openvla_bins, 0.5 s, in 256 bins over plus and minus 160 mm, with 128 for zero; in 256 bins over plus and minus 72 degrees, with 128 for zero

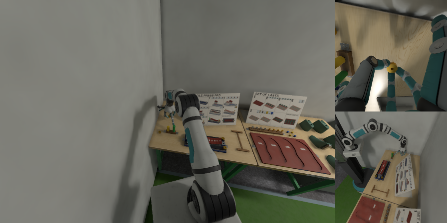R 18 47 1074, 0 72 69, 82 -39 41, 18, tips 0 -17 145, 111 -36 130, 11 15 146, -8 13 145, -112 -36 130. Base. Camera 1634, 0 -72 -69

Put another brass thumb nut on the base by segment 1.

147 89 42 128 129 129 4 128 128 128 128 128 128 128 128 128 128 128 128 128 128 128 128 128 128
